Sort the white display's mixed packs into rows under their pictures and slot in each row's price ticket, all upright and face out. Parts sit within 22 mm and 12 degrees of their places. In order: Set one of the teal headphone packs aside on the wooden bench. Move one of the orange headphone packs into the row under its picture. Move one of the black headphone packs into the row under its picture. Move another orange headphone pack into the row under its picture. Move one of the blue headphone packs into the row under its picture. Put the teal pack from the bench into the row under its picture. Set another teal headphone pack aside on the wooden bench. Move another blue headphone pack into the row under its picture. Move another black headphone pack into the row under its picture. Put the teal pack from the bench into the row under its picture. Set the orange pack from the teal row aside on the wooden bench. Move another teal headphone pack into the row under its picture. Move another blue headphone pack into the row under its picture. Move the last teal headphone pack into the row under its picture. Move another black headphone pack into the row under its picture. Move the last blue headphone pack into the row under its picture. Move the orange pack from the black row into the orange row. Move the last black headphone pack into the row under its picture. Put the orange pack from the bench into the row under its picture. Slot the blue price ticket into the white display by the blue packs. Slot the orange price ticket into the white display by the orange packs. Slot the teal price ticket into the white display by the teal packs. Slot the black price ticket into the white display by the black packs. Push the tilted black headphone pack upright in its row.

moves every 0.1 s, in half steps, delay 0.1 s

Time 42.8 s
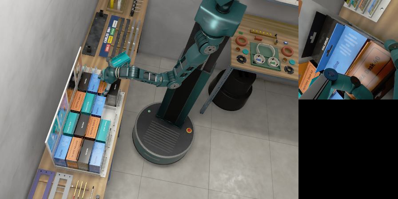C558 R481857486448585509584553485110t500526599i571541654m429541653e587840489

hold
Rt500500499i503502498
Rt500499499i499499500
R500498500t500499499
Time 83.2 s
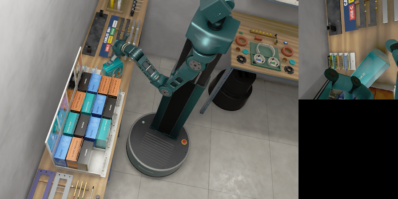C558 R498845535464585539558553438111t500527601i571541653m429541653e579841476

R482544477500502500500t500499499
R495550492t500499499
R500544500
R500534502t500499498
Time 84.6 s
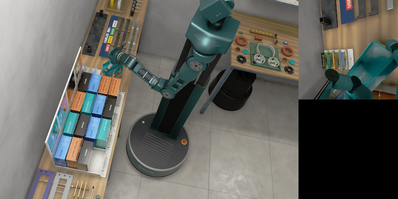C558 R493859529465585539557553437110t500528601i571541652m430540652e582842473

Rt500499499i494497501m505497501
Rt500499499i492496502m506496501
Rt500499499i491495503m507496502
Ri491495503m509495503
Rt500500499i491495503
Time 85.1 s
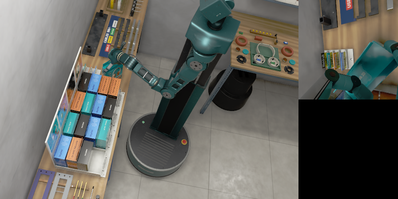C558 R493859529464585539557553437106t500527600i569540652m432540652e582842473

hold
R500496500
R500480500
R500460500
R500430500
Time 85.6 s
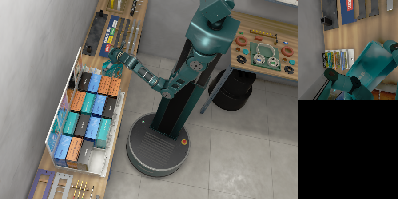C558 R493856529464585539557553437106t500527599i568539652m432539652e581841473

R500406500
R500390500
R500386500500502500500
R502390502500510498500
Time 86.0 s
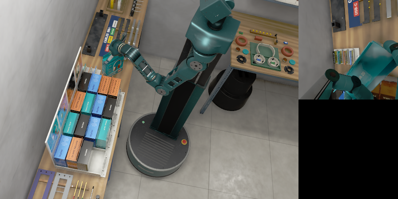C558 R493836529464585540557553437106t500527599i568539652m432539652e573839476

R502398502498516498500
R504400502498520500500
R504404502500520500500
R504422500500518500500
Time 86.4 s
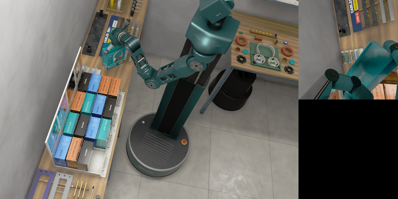C558 R494817530468585542551553432106t500527599i568539652m432539652e557831481

R502446500500512498500
R502472500500506498500
R502488502
hold
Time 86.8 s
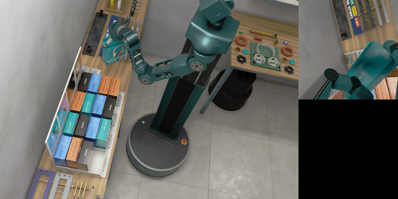C558 R494805530473585545544553427106t500527599i568539652m432539652e547824482

hold
R498500480500498500500
R497500458500494500500
R492500428500488500500
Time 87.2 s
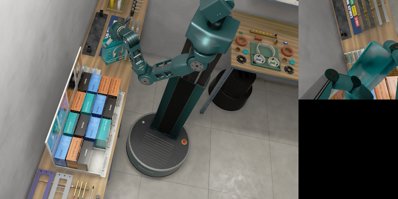C558 R494805528472585545545553428106t500527599i568539652m432539652e547824482

R490498406500484500500
R491498390500482500500
R491500386498482500500
R489500387498480500500
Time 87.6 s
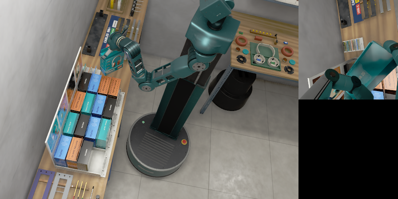C558 R492805508467585542553553434106t500527599i568539652m432539652e547826472

R489498387498480500500
R491498386500480500500
R491498386500482500500
R491500386498482498500
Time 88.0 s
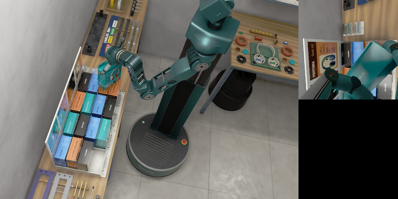C558 R489805484461584537562553442106t500527599i568539652m432539652e548826459

R489500387498482498500
R489500387500480500500
R491500386500480500500
R491498386498480500500
